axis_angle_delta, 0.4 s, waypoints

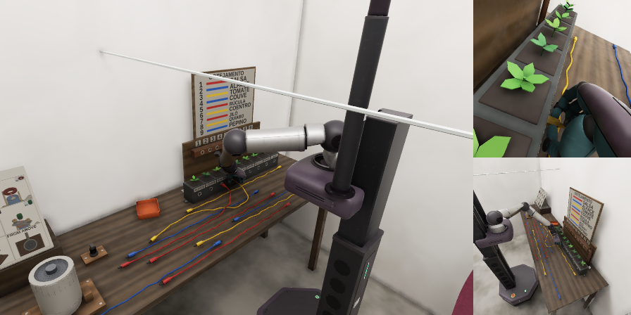R 612 -43 33, 27 -2 -96, -6 -100 0, 1, tips 16 35 105, 18 58 107, 6 46 63, -10 43 56, -22 42 50. Base. Camera -372 907 834, 65 -63 -43, -69 -72 3

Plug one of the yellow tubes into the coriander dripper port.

position: -0.1 0.1 0.0; rotation: 0.15 0.25 0.96 0.4; gripper: 0.4; thumb: -0.1 -0.3 0.1; index: 0.0 0.3 0.0; middle: 0.0 0.0 0.0; ring: 0.0 0.1 0.0; little: 0.0 0.0 0.0
base: 0.0 0.0 0.0
